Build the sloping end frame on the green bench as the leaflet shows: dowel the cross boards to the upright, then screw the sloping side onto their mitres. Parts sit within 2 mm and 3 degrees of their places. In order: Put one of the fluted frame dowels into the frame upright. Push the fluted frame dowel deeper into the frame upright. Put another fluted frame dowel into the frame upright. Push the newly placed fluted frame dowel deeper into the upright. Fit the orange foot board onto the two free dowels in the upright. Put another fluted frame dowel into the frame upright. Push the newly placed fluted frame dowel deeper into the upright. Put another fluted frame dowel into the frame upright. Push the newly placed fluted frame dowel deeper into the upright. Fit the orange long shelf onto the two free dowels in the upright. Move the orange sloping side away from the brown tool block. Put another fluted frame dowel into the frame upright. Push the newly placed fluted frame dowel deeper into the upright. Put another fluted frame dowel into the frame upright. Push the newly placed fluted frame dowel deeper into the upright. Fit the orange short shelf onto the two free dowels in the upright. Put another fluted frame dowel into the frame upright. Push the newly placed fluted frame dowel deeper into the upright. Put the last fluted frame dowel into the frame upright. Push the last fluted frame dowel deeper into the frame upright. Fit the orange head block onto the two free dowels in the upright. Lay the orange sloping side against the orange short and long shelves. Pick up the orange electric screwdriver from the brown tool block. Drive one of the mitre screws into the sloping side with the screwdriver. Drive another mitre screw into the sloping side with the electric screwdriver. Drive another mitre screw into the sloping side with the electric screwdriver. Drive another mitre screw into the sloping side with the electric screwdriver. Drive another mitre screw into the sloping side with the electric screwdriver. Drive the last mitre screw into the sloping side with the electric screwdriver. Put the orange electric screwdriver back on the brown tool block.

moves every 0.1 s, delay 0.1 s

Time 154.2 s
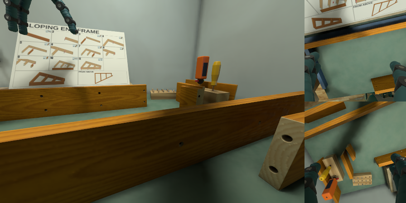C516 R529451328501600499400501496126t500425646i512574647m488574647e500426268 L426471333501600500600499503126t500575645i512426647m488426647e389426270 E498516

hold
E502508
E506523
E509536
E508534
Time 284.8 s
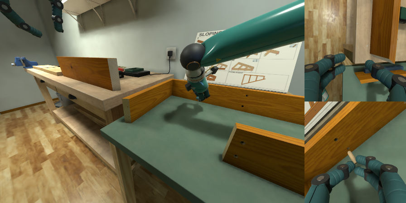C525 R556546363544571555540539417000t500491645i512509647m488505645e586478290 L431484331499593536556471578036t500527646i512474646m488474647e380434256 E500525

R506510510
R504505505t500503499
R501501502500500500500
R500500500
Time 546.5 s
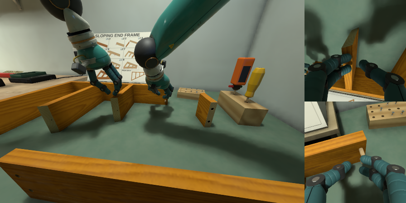C525 R511542361523571567593505463015t500484646i512517646m488514646e550455295 L464529338518594529402514515013t500516645i512485647m488486646e406435280 E500525

hold
Ri500494502
Li500483504
R506499517i500493502
R506499518i500493501
Li500484505
R506499518i500493500
hold
Ri500492500
hold
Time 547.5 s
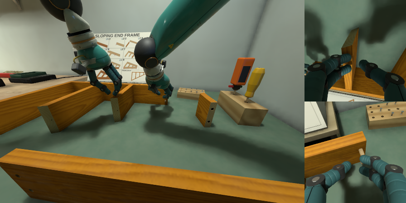C525 R512542362523571567593505462014t500484646i512516647m488514646e550455295 L464529338518594530402514515013t500516645i512485647m488486646e406435281 E500525

Li500485505
R505499518i500492500
R504500514i500491500 L501506500
R503501509i500491499 L501500500
R502502500i500491499 L501490501500500500500
R499500491t500496500i500496499m500504501 L499480502502500500500i500493501
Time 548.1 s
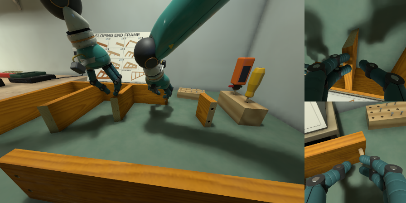C525 R512542361523570567592505462014t500484646i512515647m488514646e550455295 L464529337518594529402514515017t500516645i512478650m488486646e406434280 E500525

R497486481t500488500i500508500m500513501 L488468499504500501500i500508497
R500471475497499501500t500487500i500516500m500514500e510468494 L476462494506500503500i500513496
R515467486488499502500i500516500 L470459492508500503500i500512496
R532473501478498504500i500511500 L470460492508499503500
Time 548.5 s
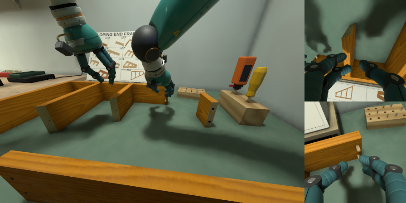C525 R511536354522571567593506464029t500475646i512518647m488523647e553447293 L459516336517593534402512516017t500516645i512478649m488486646e400428272 E500525

R541478509472497506500 L471462494507497504500i500504499e478484467
R541478509472496506500i500503500 L471461495508494504500e480488468
R537482500473494505500 L471460494508492503500e477498470
R533487491474491505500 L470463494508491503500e478504474
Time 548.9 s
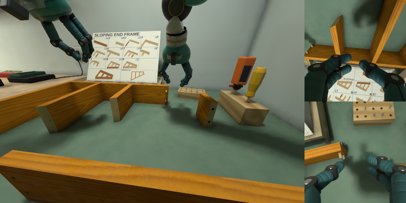C525 R526525355514591539594499466041t500471646i512528647m488529646e571440290 L446499333510588546401505513013t500516645i512485647m488486646e389422257 E500525

R530493482475487505500 L473475496507491503500
R529498476476485505500 L478488497505493503500
R528506473477485505500 L488498498502496502500
R525511474479486504500 L496500500
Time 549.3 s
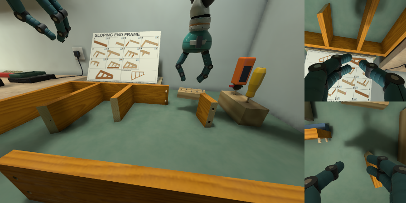C525 R540521347504600505599497483041t500471646i512529647m488529646e583443288 L434487331501583556400500501013t500516645i512486647m488486646e382423248 E500525

R520516478484489503500
R514517484489493502500 L500500500500500500500
R508512492 L500500500
R502505497498499500500
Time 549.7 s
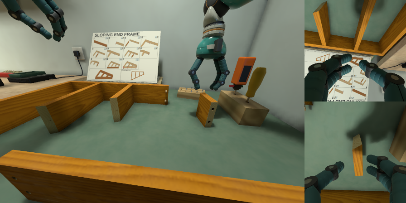C525 R549527337500598481600500500041t500471646i512529647m488529646e588449288 L433487331500583556400500500013t500516645i512486647m488486646e381423248 E500525

hold
hold
hold
hold
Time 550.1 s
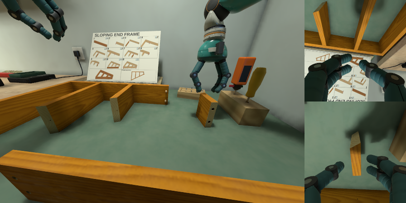C525 R549528337500598479600500501041t500471646i512529647m488529646e588450288 L433487331500583556400500500013t500516645i512486647m488486646e381424248 E500525

L499501500
R500500499
L499501500
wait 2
R501508498t500502499i500499499
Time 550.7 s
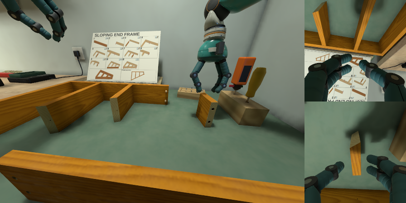C525 R549528336500598479600500501041t500471646i512529647m488529646e588450288 L433487331500583556400500500013t500516645i512486647m488486646e381424247 E500525

R501517496t500509497i500493498m500494499
R501521496t500504500i500496500m500497500
R500520496t500507498i500495499m500495499
R500520496t500516495i500488497m500487497
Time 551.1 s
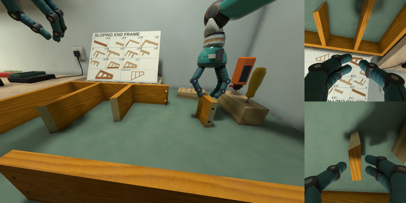C525 R549533335500598479600500501032t500476644i512525646m488526646e589453288 L433487331500583556400500500013t500516645i512486647m488486646e381424247 E500525

R500519495t500503500i500498500m500498500
R500512497t500494502i500503501m500502501
Rt500489503i500506502m500506502
Rm500503501
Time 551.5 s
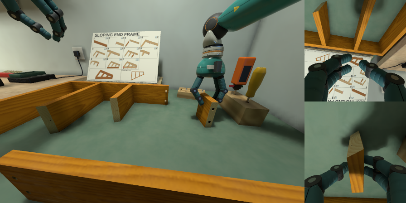C525 R549540333500598479600500501024t500481644i512521645m488521646e590456289 L433487331500583556400500500013t500516645i512486647m488486646e381424247 E500525

Rt500503501i500497501m500497501
Rt500504500m500495500
Rt500505500i500495500m500495500
Rt500505500i500494500m500494500
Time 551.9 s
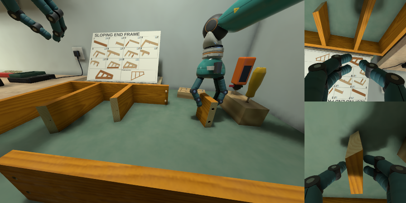C525 R549541333500598479600500501028t500477646i512522647m488522647e590456289 L433487331500583556400500500013t500516645i512486647m488486646e381424247 E500525

Rt500505500i500494500m500495500
Rt500505500i500495500m500495500
Rt500501500i500499500m500499500
Rt500514494i500490496m500489496
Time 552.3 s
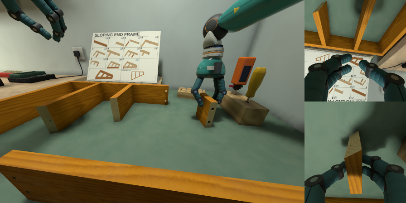C525 R549541333500598479600500501019t500481646i512517647m488517647e590456289 L433487331500583556400500500013t500516645i512486647m488486646e381424247 E500525

Rt500526487i500479491m500479491
Rt500535479i500472486m500472486
Rt500533480
R500498500i500472486m500472486
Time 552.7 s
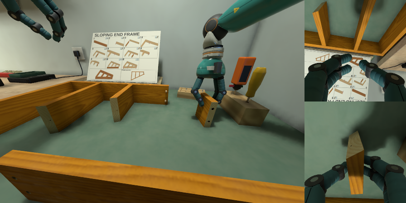C525 R549541333500598479600500501015t500484644i512516647m488516647e590456289 L433487331500583556400500500013t500516645i512486647m488486646e381424247 E500525

R500495500t500532481
R500492500
R500490500
R500493500
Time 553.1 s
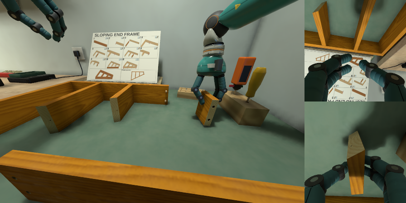C525 R549538333500598479600500501015t500484644i512516647m488516647e590455288 L433487331500583556400500500013t500516645i512486647m488486646e381424247 E500525

hold
hold
R498487485
R495474469e517473487
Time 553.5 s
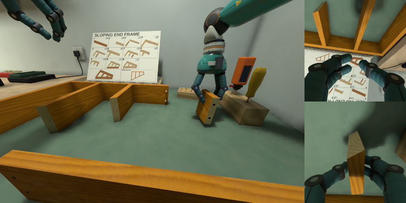C525 R549537333500598479600500501015t500484644i512516647m488516647e590454288 L433487331500583556400500500013t500516645i512486647m488486646e381424247 E500525

R494467462
R495471463500500499500
R497481478
hold
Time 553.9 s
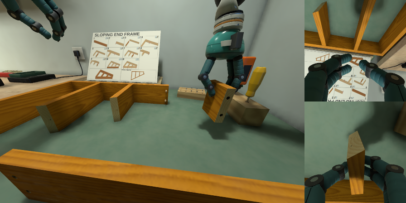C525 R547524318501598480600499501015t500484644i512516647m488516647e598443282 L433487331500583556400500500013t500516645i512486647m488486646e381424248 E500525

hold
hold
hold
hold
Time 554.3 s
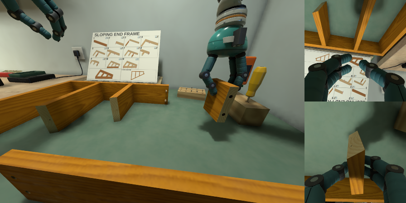C525 R547523317501598480600499501015t500484644i512516647m488516647e599442281 L433487331500583556400500500013t500516645i512486647m488486646e381424247 E500525

R500499499
hold
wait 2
B500502499
B499505496
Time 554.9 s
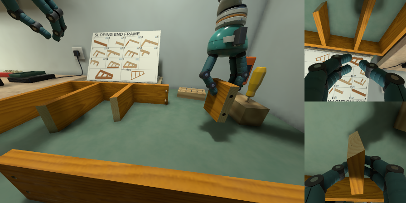C525 R547523317501598480600499501015t500484644i512516647m488516647e599442281 L433487331500583556400500500013t500516645i512486647m488486646e381424247 E500525

B499510492
R498499500 B499515488
Rt500531482i500471485m500471485 B498519484
B498523480
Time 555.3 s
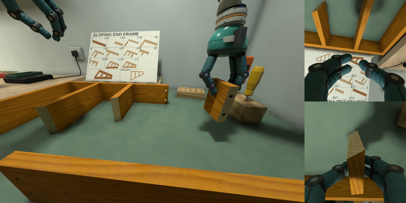C525 R547523317501598480600500501015t500484644i512516647m488516647e599442282 L433487331499583556400500500013t500516645i512486647m488486646e381424247 E500525

B498528477
B497531475
B497533472
B497535470
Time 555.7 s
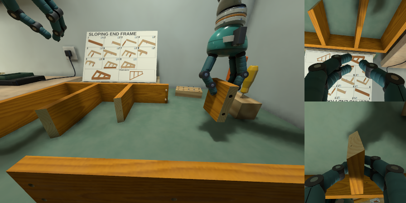C525 R547523317501598480600499501015t500484644i512516646m488516646e599442282 L433487331500583556400500500013t500516645i512486647m488486646e382424247 E500525

B497537469
B497537469
B498537469
B498536470
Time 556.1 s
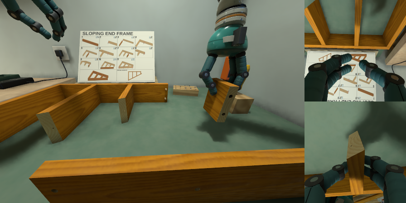C525 R547523317501598480600499501015t500484644i512516646m488516646e600442282 L433487331500583556400500500013t500516645i512486647m488486646e383424246 E500525

B497535471
B497533473
B498530475
B498526478
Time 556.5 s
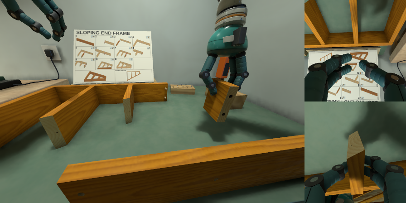C525 R547523317501598480600499501015t500484644i512516646m488516646e600442282 L433487331500583556400500500013t500516645i512486647m488486646e382424247 E500525

B498522481
B498518485
B499513489
B499508493
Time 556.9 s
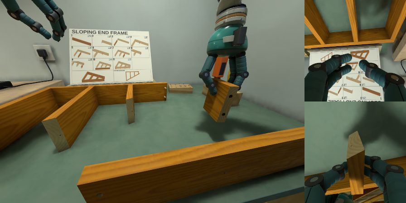C525 R547523317501598480600499501015t500484644i512516646m488516646e599442282 L433487331500583556400500500013t500516645i512486647m488486646e382424247 E500525

hold
hold
hold
hold
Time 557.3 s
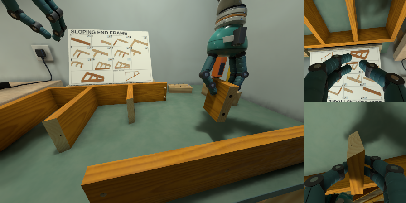C525 R547523317501598480600499501015t500484644i512516646m488516646e598442281 L433487331500583556400500500013t500516645i512486647m488486646e381424248 E500525

hold
L501490495t500504500i500496500m500496500
L503479490t500512500i500487500m500487500
L505469486500502501500t500513500i500487500m500487500e494501490
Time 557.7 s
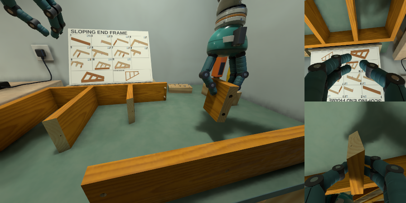C525 R547523317501598479600499501015t500484644i512516646m488516646e599442281 L433484330500583556400500500016t500518645i512484647m488484646e381423247 E500525

L506468485501504502500e496500491
L508479491502507505500m500495500
R500499500500501500500 L510491499503511508500
R500498500500504500500 L512500505504514510500
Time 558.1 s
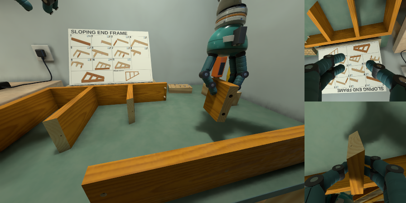C525 R547523317501598480600499501015t500484644i512516646m488516646e599442281 L436474325500581558400494508039t500529646i512473647m488473647e379423243 E500525

R500494501500508500500 L512503507505515511500
R499490500500513500500t500531483 L512504506505516511500
R498488500500517500500 L512504506505516511500
R498487500500518500500 L512504507505515510500
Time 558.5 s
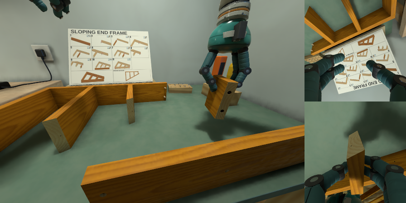C525 R547520317498598480599499486015t500484644i512516646m488516646e599441280 L441474328501577564407477529040t500529646i512472647m488472647e381422246 E500525

R499487500500519500500 L512504507504515510500
R499486500500519500500 L512504506504515511500
R498486500500519500500 L512504506505515511500e506497506
R498487500500518500500 L512504506505516510500e505498505
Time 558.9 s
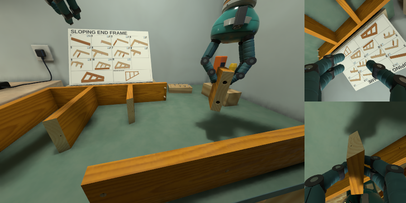C525 R546514317492598481591499459015t500484644i512516646m488516646e601438278 L447476331504573568421461547040t500529646i512472647m488472647e383422249 E500525

R498487500500518501500 L512504506505516510500e504499505
R499486500500519501500 L511504507505515511500e504499506
R499487500500519500500 L511504507505515511500e505500507
R499487500500519500500 L512504507505515510500e504500506
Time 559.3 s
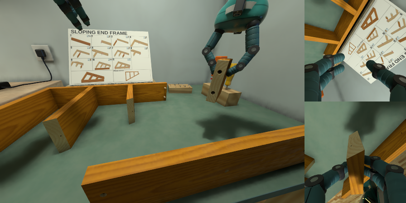C525 R545509318487598484576500435015t500484644i512516646m488516646e603435275 L452478334509569572441446559040t500529646i512472647m488472647e386421252 E500525

R498487500500519500500 L511504506504515510500
R498486500500518500500 L511504506504515511500
R498487500500518500500e501489493 L512504507505516511500
R498487500500519500500 L512504507505516510500
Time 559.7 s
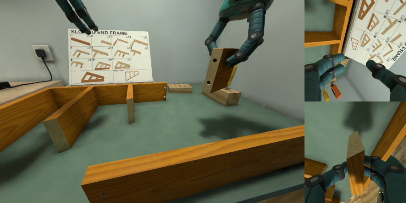C525 R544503318483598489555500417015t500484644i512516646m488516646e605431272 L457479337515566574465434566040t500529646i512472647m488472647e388421255 E500525

R498487500500519500500 L511504507505515510500
R498488501500519500500 L511503506505515511500
R499491502500519500500 L512504506504515511500e507497506
R498494504500518500500 L512504507504515510500e508495505
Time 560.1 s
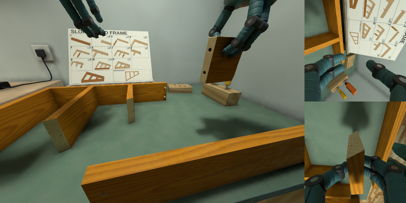C525 R543498318481598494529500404015t500484644i512516646m488516646e605427269 L462481340522563574492425566040t500529646i512472647m488472647e390421258 E500525

R497496506500518501500 L512505507505515511500
R497500508500519500500 L513509505505514512500
R497502510500519500500 L515512504505512513500
R496506511500518500500 L518517503506509514500
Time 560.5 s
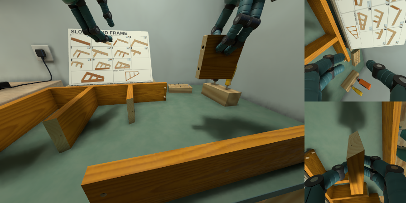C525 R542497321480598500501500400015t500484644i512516646m488516646e605425268 L468484342527562573518422560040t500529646i512472647m488472647e394420261 E500525

R495510513500518500500 L521522502507507515500
R495512515500519500500 L523527500507506516500e531503526
R496513516500519501500 L523530499507505516500e536504527
R496513516501519501500 L523530499508505517500
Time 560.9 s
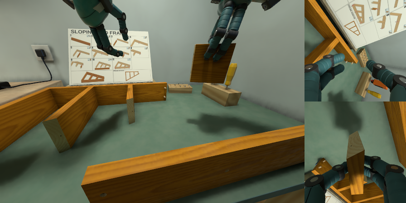C525 R540502327480598505474500404015t500484644i512516646m488516646e601425271 L477494343521561577542424549040t500529646i512472647m488472647e404421270 E500525

R496514516501519500500t500530484i500471485m500470485e487498508 L524530499508504517500
R494514516500519500500e484497509 L524531499508504517500
R494513516500518500500 L523531499508504517500
R495513516500518500500 L523531499508504517500e550517519
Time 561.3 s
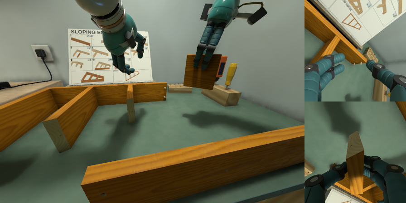C525 R538508334482598511448500415015t500483645i512516646m488516646e596425274 L487508343511556582564432537040t500529646i512472647m488472647e422426282 E500525

R496513515500519500500 L524531498508504517500e552521516
R495514515501519500500 L524534498508504516500e552525513
R495514516501519500500 L523538499507504516500
R495515516500519500500 L524542500507504515500
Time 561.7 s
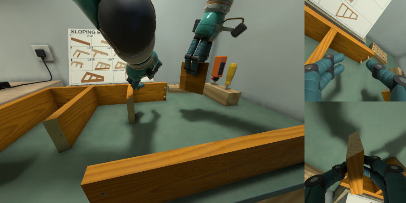C525 R536514341486598515426500433015t500483645i512516646m488516646e589426279 L496522343504548588581447526040t500529646i512472647m488472647e444435289 E500525

R495516517500519500500 L524545499506503513500
R494518518500518500500 L519538498505503510500e536537500
R494521519501518500500 L514527499504502508500
R493524519501519500500 L507514499502501504500
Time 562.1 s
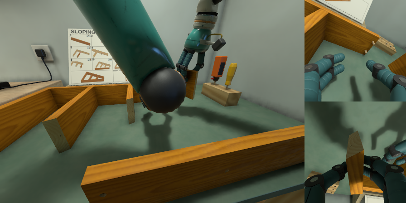C525 R534521349491598518410500456015t500483645i512516646m488516646e580429284 L505539342500540592590460518040t500529646i512472647m488472647e462452291 E500525

R493528520500518500500 L502506499
R491527521500515500500
R491526519500511500500
R491520514
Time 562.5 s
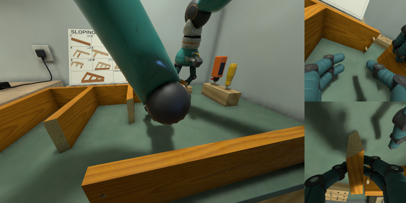C525 R531533357496598520402500479015t500483645i512516646m488516646e570438290 L506541342499540592591462517040t500529646i512472647m488472647e466456291 E500525

R493512509
R496505504501500500500
R498502501
hold
